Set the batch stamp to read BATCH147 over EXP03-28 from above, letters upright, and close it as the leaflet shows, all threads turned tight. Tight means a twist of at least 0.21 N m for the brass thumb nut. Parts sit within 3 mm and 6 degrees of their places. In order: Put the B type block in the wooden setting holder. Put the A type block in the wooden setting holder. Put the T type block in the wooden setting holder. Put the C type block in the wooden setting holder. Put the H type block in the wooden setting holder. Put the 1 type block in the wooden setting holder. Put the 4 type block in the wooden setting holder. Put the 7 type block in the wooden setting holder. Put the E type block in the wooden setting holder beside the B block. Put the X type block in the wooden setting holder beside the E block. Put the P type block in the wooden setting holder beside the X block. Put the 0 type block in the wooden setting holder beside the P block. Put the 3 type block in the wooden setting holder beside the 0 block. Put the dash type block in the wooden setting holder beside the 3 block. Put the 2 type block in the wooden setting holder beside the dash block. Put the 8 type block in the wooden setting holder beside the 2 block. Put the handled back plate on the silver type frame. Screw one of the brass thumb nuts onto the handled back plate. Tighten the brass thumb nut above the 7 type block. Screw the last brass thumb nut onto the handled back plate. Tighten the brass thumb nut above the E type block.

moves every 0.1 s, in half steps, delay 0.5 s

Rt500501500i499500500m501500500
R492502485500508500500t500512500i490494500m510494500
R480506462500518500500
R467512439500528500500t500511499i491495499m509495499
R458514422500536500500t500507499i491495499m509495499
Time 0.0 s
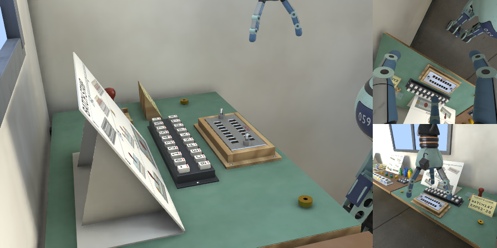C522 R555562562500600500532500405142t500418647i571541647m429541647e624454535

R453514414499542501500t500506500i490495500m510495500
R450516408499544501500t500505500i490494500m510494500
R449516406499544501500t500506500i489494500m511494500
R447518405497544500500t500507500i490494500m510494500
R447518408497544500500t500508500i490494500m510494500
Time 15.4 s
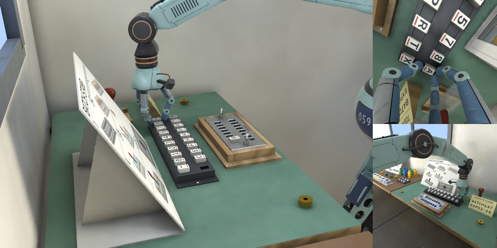C522 R469614538500600500404500473023t500465648i510506647m490506647e551522536

Ri499498499m501498500
hold
R500494500t500505499i499497499m500497500
R500484500
R500474500m501497499
R501468499
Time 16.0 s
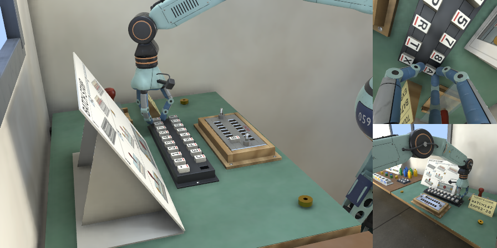C522 R469614538500600500404500473019t500469647i509506647m491506647e551522536

R513460491
R527456479
R549468462
R570484446
R577494439
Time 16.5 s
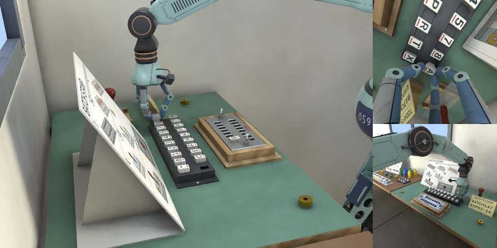C522 R469610538500600500404500473019t500469648i509506647m491505647e552520536

R579498438
R580500439
R580500439
R579500438
R580500437
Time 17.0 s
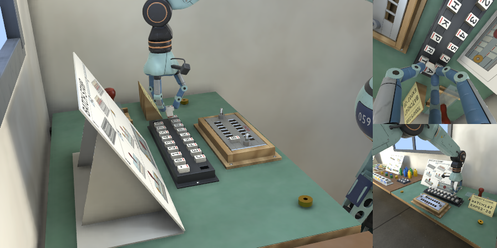C522 R484602527499600500404499473019t500469648i509506647m491505647e561499530

R576500441
R568502447
R555506456
R540510470
R519508486
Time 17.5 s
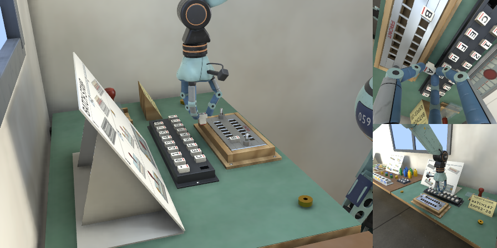C522 R504602511499600500404499473019t500469648i509506647m491505647e571486523

hold
hold
R500500500
R501502499
R500512500500500503500
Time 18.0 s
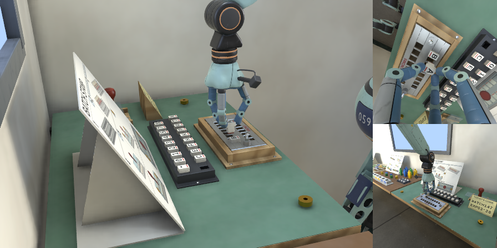C522 R519603500499600500404499473019t500469648i509506647m491505647e579480517

R500522500501500504500
R500522500
R500520500
R500520500
R500518500
R499512501
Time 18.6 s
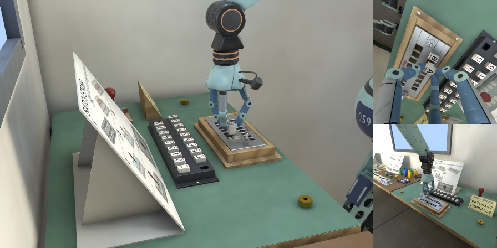C522 R519605500499600500404499473019t500469648i509506647m491505647e578480517

R499508501
hold
hold
hold
Rt500498499i501501500m499501500
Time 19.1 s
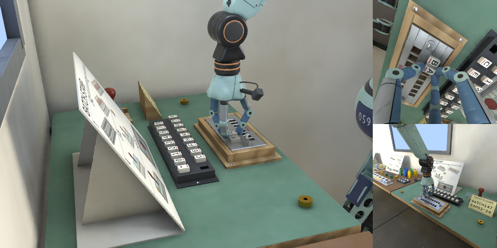C522 R519610500498600500404498473019t500469648i509506647m491505647e576483516

hold
hold
Rt500497500i502501500m498501500
Rt500496500i501500500m499500500
hold
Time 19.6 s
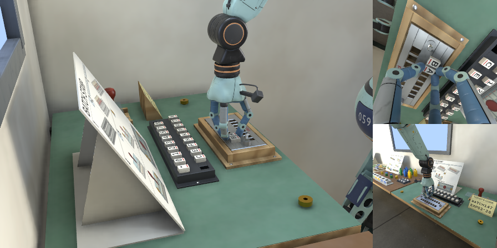C522 R519611500498600500404498473019t500469648i509505647m491505647e576483516

Rt500497500i501500500m499500500
Rt500497500
hold
hold
Rm499500500
